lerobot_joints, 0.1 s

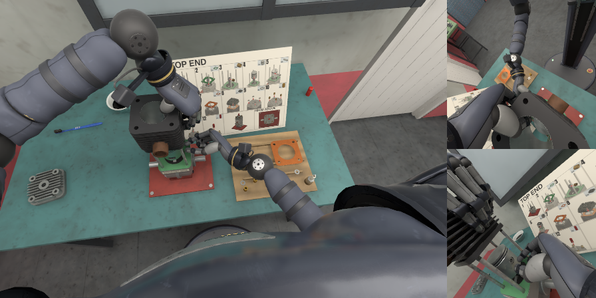R joints -14 12 -20 105 76 -23 10, 427 2 160, 14 96 -22, 99 -14 0, 0, tips 15 37 124, 16 57 126, 6 43 74, -10 40 66, -22 39 59. L joints 69 20 -71 102 84 -92 -39, 429 12 288, 14 31 -94, 43 84 34, 18, tips 21 -33 123, 16 -67 126, 3 -64 127, -12 -57 121, -28 -58 109. Torso joints 769. Base. Head -16 63. Camera 113 -17 732, 43 -12 -89, -27 -96 0
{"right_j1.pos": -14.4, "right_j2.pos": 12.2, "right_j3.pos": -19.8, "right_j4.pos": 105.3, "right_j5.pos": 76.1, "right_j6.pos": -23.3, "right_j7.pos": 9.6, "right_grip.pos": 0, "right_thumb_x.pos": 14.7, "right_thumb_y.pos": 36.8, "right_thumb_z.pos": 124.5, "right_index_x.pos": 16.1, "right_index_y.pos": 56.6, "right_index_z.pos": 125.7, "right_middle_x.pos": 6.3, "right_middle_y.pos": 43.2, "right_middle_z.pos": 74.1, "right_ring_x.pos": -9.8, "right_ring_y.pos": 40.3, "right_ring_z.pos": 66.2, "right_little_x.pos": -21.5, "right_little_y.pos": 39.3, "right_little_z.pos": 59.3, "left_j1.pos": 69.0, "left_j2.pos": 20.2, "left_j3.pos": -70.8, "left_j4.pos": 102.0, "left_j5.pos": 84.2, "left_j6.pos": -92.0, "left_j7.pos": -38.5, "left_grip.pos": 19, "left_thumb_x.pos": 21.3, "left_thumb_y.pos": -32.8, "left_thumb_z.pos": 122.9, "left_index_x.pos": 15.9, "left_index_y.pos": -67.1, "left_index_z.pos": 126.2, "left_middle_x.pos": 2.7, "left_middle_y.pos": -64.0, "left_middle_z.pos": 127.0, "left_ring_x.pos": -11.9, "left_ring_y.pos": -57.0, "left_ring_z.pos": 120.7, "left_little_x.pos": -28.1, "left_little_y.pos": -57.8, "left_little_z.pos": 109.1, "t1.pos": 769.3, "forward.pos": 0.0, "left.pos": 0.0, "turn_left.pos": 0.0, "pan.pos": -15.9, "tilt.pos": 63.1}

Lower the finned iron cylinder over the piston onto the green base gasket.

{"right_j1.pos": -14.6, "right_j2.pos": 12.3, "right_j3.pos": -19.8, "right_j4.pos": 105.5, "right_j5.pos": 76.3, "right_j6.pos": -23.1, "right_j7.pos": 9.3, "right_grip.pos": 0, "right_thumb_x.pos": 14.4, "right_thumb_y.pos": 36.5, "right_thumb_z.pos": 124.6, "right_index_x.pos": 15.5, "right_index_y.pos": 56.6, "right_index_z.pos": 126.0, "right_middle_x.pos": 6.3, "right_middle_y.pos": 42.7, "right_middle_z.pos": 73.7, "right_ring_x.pos": -9.8, "right_ring_y.pos": 40.4, "right_ring_z.pos": 66.4, "right_little_x.pos": -21.3, "right_little_y.pos": 39.3, "right_little_z.pos": 59.6, "left_j1.pos": 70.0, "left_j2.pos": 19.3, "left_j3.pos": -71.1, "left_j4.pos": 102.0, "left_j5.pos": 84.3, "left_j6.pos": -93.5, "left_j7.pos": -37.2, "left_grip.pos": 3, "left_thumb_x.pos": 20.4, "left_thumb_y.pos": -69.3, "left_thumb_z.pos": 103.4, "left_index_x.pos": 19.9, "left_index_y.pos": -37.6, "left_index_z.pos": 114.8, "left_middle_x.pos": 4.5, "left_middle_y.pos": -47.7, "left_middle_z.pos": 119.8, "left_ring_x.pos": -11.6, "left_ring_y.pos": -54.2, "left_ring_z.pos": 119.6, "left_little_x.pos": -28.0, "left_little_y.pos": -57.8, "left_little_z.pos": 109.1, "t1.pos": 770.0, "forward.pos": 0.0, "left.pos": 0.0, "turn_left.pos": 0.0, "pan.pos": -16.0, "tilt.pos": 63.1}
